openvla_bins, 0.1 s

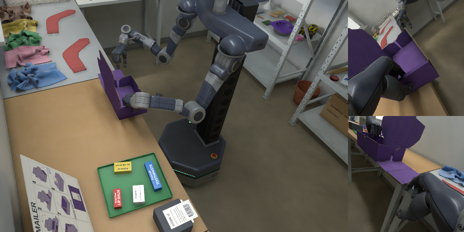R -333 -317 1777, 5 95 30, -43 29 -85, 34, tips 15 13 125, 16 80 126, 6 44 75, -10 40 66, -21 39 60. L -211 -36 1449, -17 59 79, 43 76 -48, 0, tips 18 -36 123, 17 -54 122, 7 -46 61, -10 -43 56, -22 -42 51. Base. Camera 1087, 10 -69 -72

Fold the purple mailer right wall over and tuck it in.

127 134 129 125 128 126 89 128 128 128 128 128 128 128 128 128 128 128 128 128 128 128 128 128 128 128 128 128 0 128 128 128 128 128 128 128 128 128 128 128 128 128 128 128 128 128 128
